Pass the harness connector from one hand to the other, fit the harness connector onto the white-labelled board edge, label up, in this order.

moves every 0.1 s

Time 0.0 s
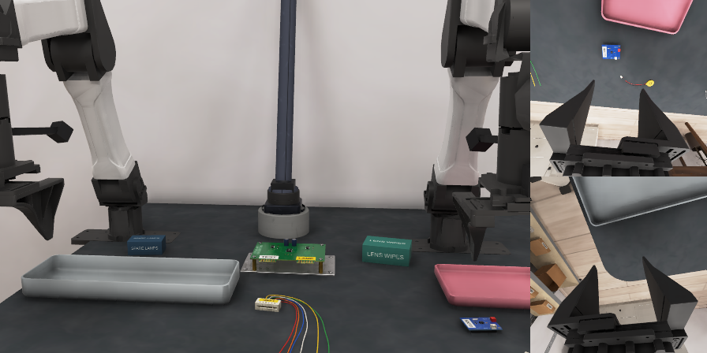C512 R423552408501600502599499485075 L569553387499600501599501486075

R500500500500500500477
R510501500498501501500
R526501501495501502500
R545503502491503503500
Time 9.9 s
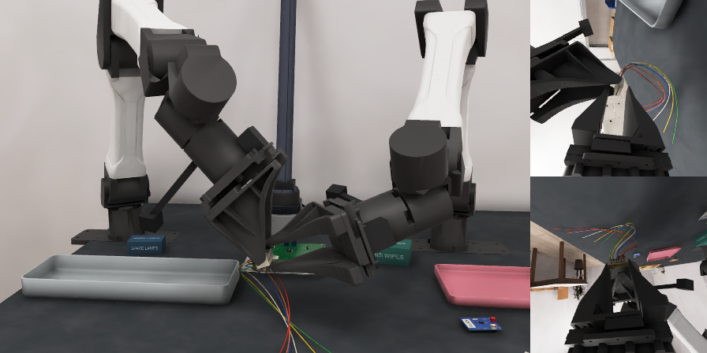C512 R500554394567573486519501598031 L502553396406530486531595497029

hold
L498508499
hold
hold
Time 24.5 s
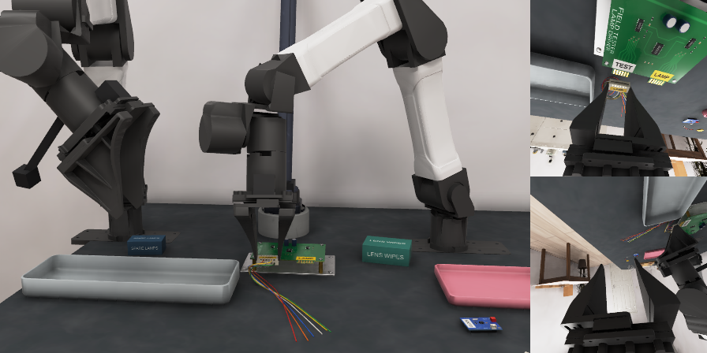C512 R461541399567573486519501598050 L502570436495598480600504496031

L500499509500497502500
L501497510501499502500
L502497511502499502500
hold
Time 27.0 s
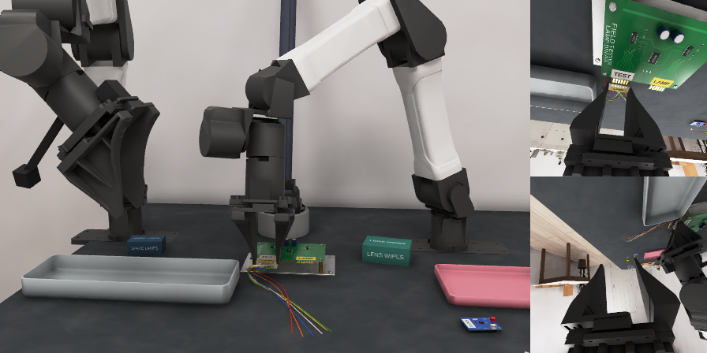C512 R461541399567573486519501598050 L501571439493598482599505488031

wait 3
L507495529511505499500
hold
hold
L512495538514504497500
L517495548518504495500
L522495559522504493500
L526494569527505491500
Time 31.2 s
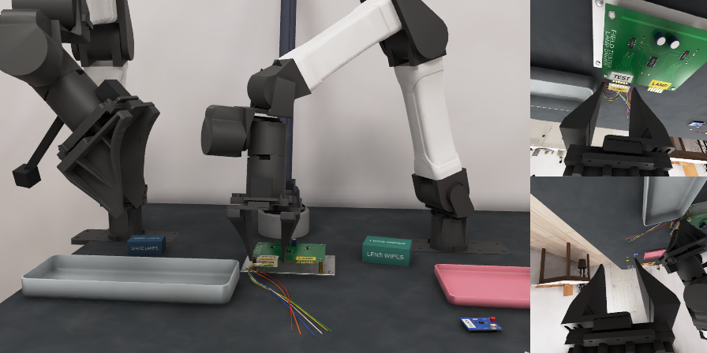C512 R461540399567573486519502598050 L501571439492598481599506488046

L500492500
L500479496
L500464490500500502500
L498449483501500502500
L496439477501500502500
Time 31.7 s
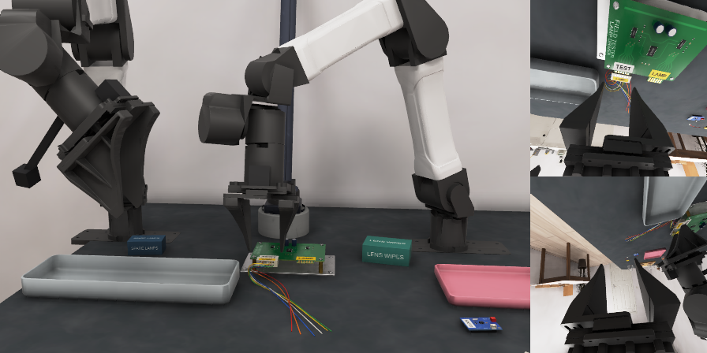C512 R461540399567573486519502598050 L500564436492598481599506489046

L499444476502500500500
L505457482503501497500
L510478492505502493500
hold
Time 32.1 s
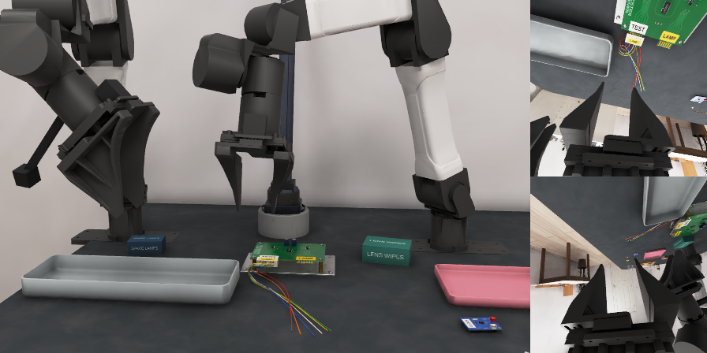C512 R461540399567573486519502598050 L498549429488597479599510490046

hold
hold
hold
hold
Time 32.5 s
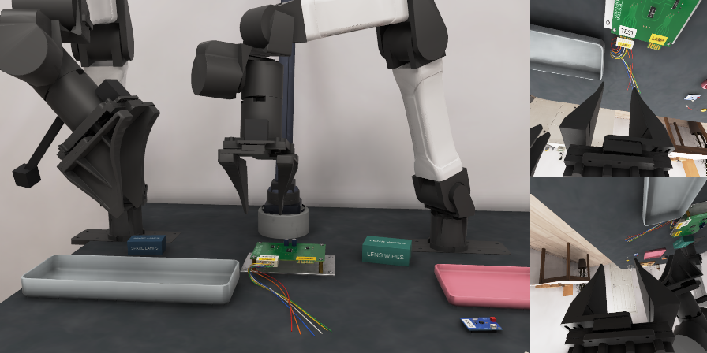C512 R461540399567573486519502598050 L501550430493598482599505489046

hold
hold
hold
hold
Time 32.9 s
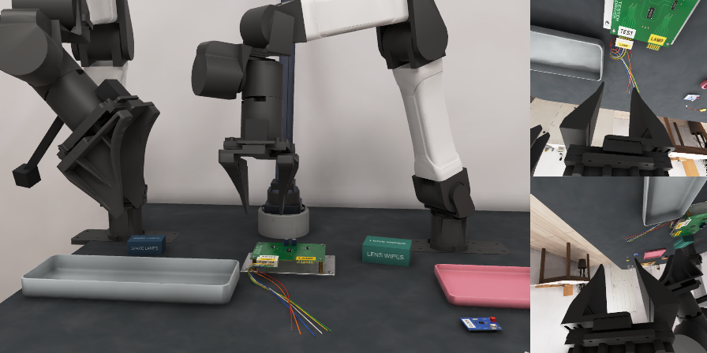C512 R461540399567573486519502598050 L501550430493598482599505489046

hold
hold
hold
hold
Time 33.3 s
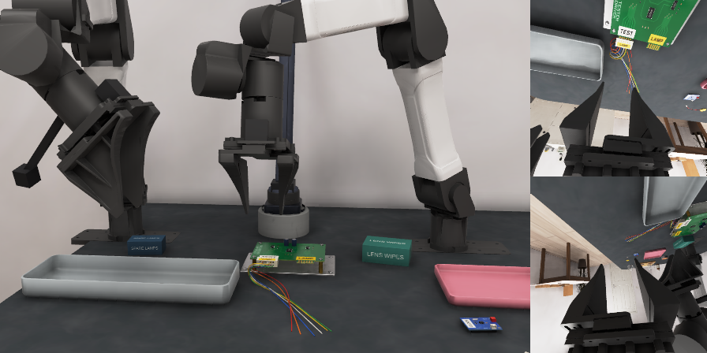C512 R461540399567573486519502598050 L501550430493598482599505489046

done
